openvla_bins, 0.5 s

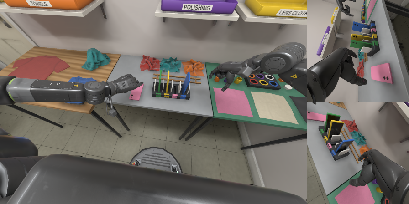R 319 -97 512, 1 53 85, -43 -76 48, 50, tips 15 2 125, 15 91 126, 7 44 74, -10 41 66, -21 39 60. L -109 -90 575, 6 -18 98, -94 32 12, 57, tips 15 3 124, 15 -96 125, 6 -44 74, -10 -40 66, -22 -39 60. Base. Head 8 54. Camera 556, -1 -53 -85

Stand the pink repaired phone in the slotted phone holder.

128 128 128 128 128 128 134 128 128 128 128 128 128 128 128 128 128 128 128 128 128 128 120 151 147 169 121 176 153 128 128 128 128 128 128 128 128 128 128 128 128 128 128 128 128 128 128 128 128
